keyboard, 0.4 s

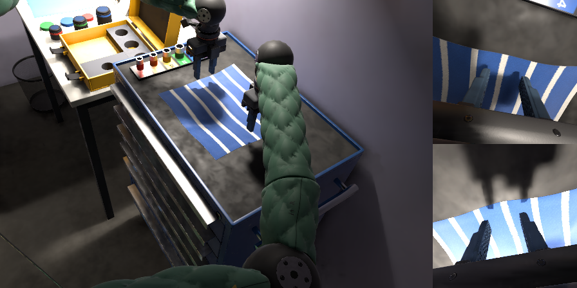R 176 679 683, 0 100 0, -81 0 -59, 44. L 24 679 892, 0 100 0, 81 0 58, 45. Base. Camera 1688, 7 75 66, 100 -9 0

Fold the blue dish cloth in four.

R> a1 f18 w2 L> a2 f18 s3
